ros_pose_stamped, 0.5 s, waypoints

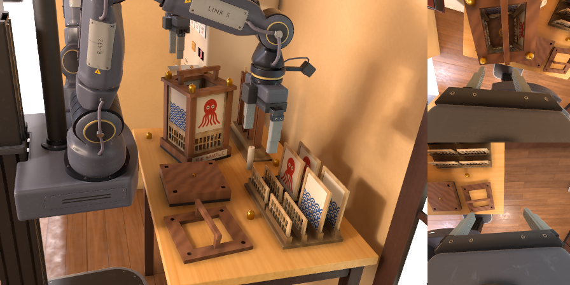R 381 -386 364, 0 0 -100, 0 -100 0, 110. L 358 228 376, 0 0 -100, 9 -100 0, 62. Base. Camera -10 -1144 756, 32 84 -44, 94 -32 6
right_pose: {position: {x: 0.3814, y: -0.3856, z: 0.3636}, orientation: {x: -1.000, y: 0.000, z: 0.001, w: 0.001}}
right_gripper: {position: 0.1100}
left_pose: {position: {x: 0.3578, y: 0.2282, z: 0.3765}, orientation: {x: 0.999, y: 0.045, z: -0.002, w: 0.001}}
left_gripper: {position: 0.0616}
base: {forward: 0.0000, left: 0.0000, turn_left: 0.000}

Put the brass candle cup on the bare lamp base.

right_pose: {position: {x: 0.3814, y: -0.3857, z: 0.3638}, orientation: {x: -1.000, y: 0.000, z: 0.001, w: 0.000}}
left_pose: {position: {x: 0.3923, y: 0.3801, z: 0.2774}, orientation: {x: 0.998, y: 0.069, z: -0.002, w: 0.000}}
base: {forward: 0.0000, left: -0.0001, turn_left: 0.000}
